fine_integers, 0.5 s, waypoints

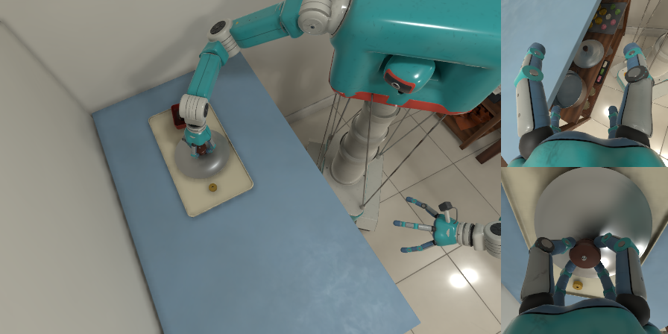R 326 -588 51, 10 -11 -99, 2 99 -11, 41, tips 0 -26 123, 27 0 122, 0 28 123, -27 0 123. L 438 94 67, -14 -78 -61, -95 -7 31, 126, tips 0 73 123, 73 0 123, 0 -73 123, -73 0 123. Base. Camera 749 -242 965, -39 -16 -91, -25 97 -6
32641,-58784,5134,271,30385,-1628,4082,0,-2606,12279,2735,0,12248,0,2816,12309,-2672,0,12272,43814,9442,6742,17817,-14215,5343,12610,0,7273,12311,7281,0,12308,0,-7281,12307,-7280,0,12308,0,0,0

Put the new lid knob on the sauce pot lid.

32698,-58766,4726,273,30375,-1624,4274,0,-2815,12278,2856,0,12246,0,2925,12310,-2786,0,12272,43805,9466,6686,17815,-14231,5360,12610,0,7274,12311,7282,0,12307,0,-7281,12307,-7281,0,12307,1,-6,1
